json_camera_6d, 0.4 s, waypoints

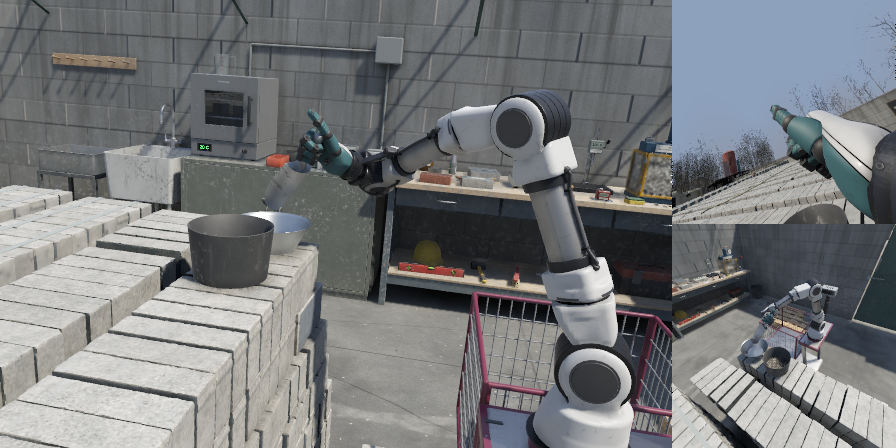R -67 -133 1024, -46 33 -82, -66 -75 7, 0, tips 69 93 80, 22 41 63, 6 39 54, -12 41 47. Camera 1481, 7 -96 -26
{"arm": {"position": [-0.067, -0.133, 1.024], "rotation": [0.589, -0.576, -0.566, -0.661, -0.747, 0.071], "gripper": 0.000, "thumb": [0.069, 0.093, 0.080], "index": [0.022, 0.041, 0.063], "middle": [0.006, 0.039, 0.054], "ring": [-0.012, 0.041, 0.047]}}

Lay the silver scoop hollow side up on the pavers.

{"arm": {"position": [-0.093, -0.123, 1.051], "rotation": [0.456, -0.751, -0.477, -0.771, -0.601, 0.210], "gripper": 0.000, "thumb": [0.064, 0.096, 0.079], "index": [0.022, 0.043, 0.060], "middle": [0.005, 0.043, 0.054], "ring": [-0.012, 0.043, 0.047]}}
